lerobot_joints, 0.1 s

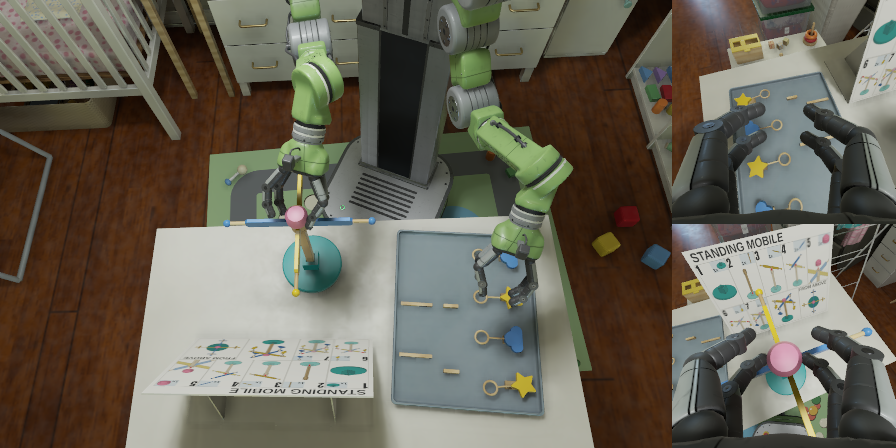R joints -33 -21 74 77 14 -107 145, 557 8 317, 71 6 -70, 8 -100 0, 61, tips 18 -39 147, 18 39 147, -18 28 150, -18 -28 150. L joints 40 -13 35 103 57 -104 95, 511 424 215, 71 6 -70, 9 -100 1, 42, tips 19 29 146, 18 -29 147, -18 -29 146, -18 28 146. Torso joints 783. Base. Camera 871 306 1201, -34 -22 -91, -42 91 -7
{"right_j1.pos": -32.7, "right_j2.pos": -21.2, "right_j3.pos": 74.3, "right_j4.pos": 77.3, "right_j5.pos": 14.3, "right_j6.pos": -106.7, "right_j7.pos": 144.8, "right_grip.pos": 49, "right_thumb_x.pos": 18.4, "right_thumb_y.pos": -38.8, "right_thumb_z.pos": 146.8, "right_index_x.pos": 18.4, "right_index_y.pos": 38.6, "right_index_z.pos": 146.6, "right_middle_x.pos": -18.4, "right_middle_y.pos": 28.2, "right_middle_z.pos": 150.1, "right_ring_x.pos": -18.4, "right_ring_y.pos": -28.1, "right_ring_z.pos": 150.1, "left_j1.pos": 39.9, "left_j2.pos": -13.0, "left_j3.pos": 35.1, "left_j4.pos": 103.1, "left_j5.pos": 56.8, "left_j6.pos": -104.0, "left_j7.pos": 94.9, "left_grip.pos": 33, "left_thumb_x.pos": 18.6, "left_thumb_y.pos": 28.7, "left_thumb_z.pos": 146.3, "left_index_x.pos": 18.4, "left_index_y.pos": -28.9, "left_index_z.pos": 146.6, "left_middle_x.pos": -18.4, "left_middle_y.pos": -28.7, "left_middle_z.pos": 146.4, "left_ring_x.pos": -18.4, "left_ring_y.pos": 28.3, "left_ring_z.pos": 146.0, "t1.pos": 782.8, "forward.pos": 0.0, "left.pos": 0.0, "turn_left.pos": 0.0}

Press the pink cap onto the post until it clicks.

{"right_j1.pos": -32.6, "right_j2.pos": -21.7, "right_j3.pos": 73.6, "right_j4.pos": 77.6, "right_j5.pos": 13.8, "right_j6.pos": -105.5, "right_j7.pos": 144.5, "right_grip.pos": 49, "right_thumb_x.pos": 18.4, "right_thumb_y.pos": -38.6, "right_thumb_z.pos": 147.0, "right_index_x.pos": 18.4, "right_index_y.pos": 38.9, "right_index_z.pos": 146.6, "right_middle_x.pos": -18.4, "right_middle_y.pos": 17.3, "right_middle_z.pos": 148.0, "right_ring_x.pos": -18.4, "right_ring_y.pos": -17.2, "right_ring_z.pos": 148.0, "left_j1.pos": 39.9, "left_j2.pos": -13.1, "left_j3.pos": 35.1, "left_j4.pos": 103.2, "left_j5.pos": 56.8, "left_j6.pos": -104.0, "left_j7.pos": 94.9, "left_grip.pos": 33, "left_thumb_x.pos": 18.7, "left_thumb_y.pos": 29.1, "left_thumb_z.pos": 146.2, "left_index_x.pos": 18.4, "left_index_y.pos": -29.0, "left_index_z.pos": 146.5, "left_middle_x.pos": -18.4, "left_middle_y.pos": -28.5, "left_middle_z.pos": 146.3, "left_ring_x.pos": -18.4, "left_ring_y.pos": 28.4, "left_ring_z.pos": 145.9, "t1.pos": 782.8, "forward.pos": 0.1, "left.pos": 0.0, "turn_left.pos": 0.0}
